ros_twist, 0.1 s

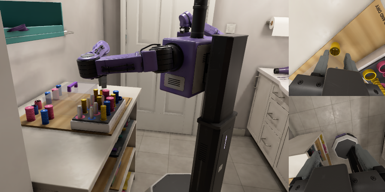R 352 -372 1062, 0 0 -100, -83 -55 0, 94. L 511 210 885, -1 0 -100, -95 32 1, 41. Camera -467 946 1266, 62 -70 -34, -74 -67 4

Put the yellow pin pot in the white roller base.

right_twist: {linear: {x: 0.000, y: 0.000, z: 0.000}, angular: {x: 0.00, y: 0.00, z: 0.00}}
right_gripper: {position: 0.094}
left_twist: {linear: {x: 0.000, y: -0.005, z: 0.000}, angular: {x: -0.02, y: -0.02, z: -0.03}}
left_gripper: {position: 0.041}
